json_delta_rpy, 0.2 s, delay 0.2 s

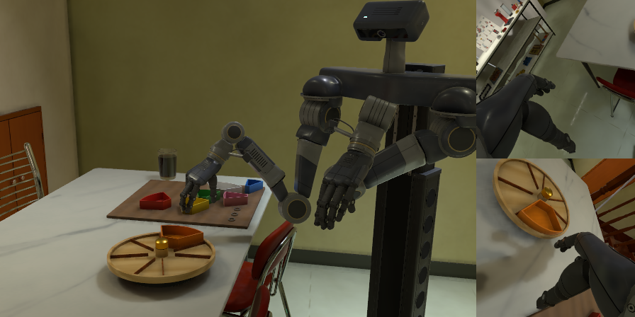R 417 -395 112, 0 -18 -98, 100 1 0, 96, tips 15 -9 124, 24 102 125, 6 103 125, -10 40 66, -21 39 60. L 493 144 243, 0 0 -100, -100 -1 0, 96, tips 15 12 123, 21 -106 124, 4 -106 125, -12 -107 122, -28 -104 102. Base. Camera 1372 729 627, -68 -69 -25, -71 70 1

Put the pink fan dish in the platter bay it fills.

{"right": {"position": {"x": -42.1, "y": -19.7, "z": 0.4}, "rotation": {"roll": 1.5, "pitch": -0.3, "yaw": -7.3}}}
